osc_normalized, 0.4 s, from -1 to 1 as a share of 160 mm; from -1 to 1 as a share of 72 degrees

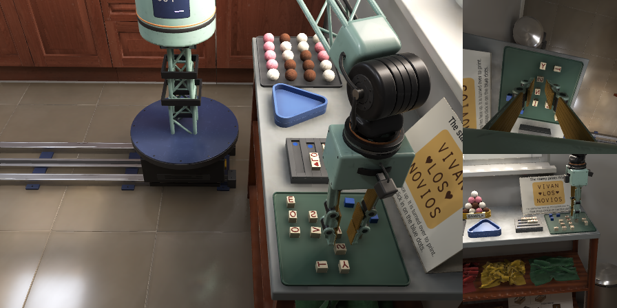R 1051 416 57, -1 0 -100, 6 -100 0, 32. Base. Camera 1583 189 751, -73 1 -68, 0 100 1

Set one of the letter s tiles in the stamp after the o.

[0.002, -0.002, -0.053, -0.001, -0.004, 0.007, 0.71, 0.000, 0.000, 0.000]
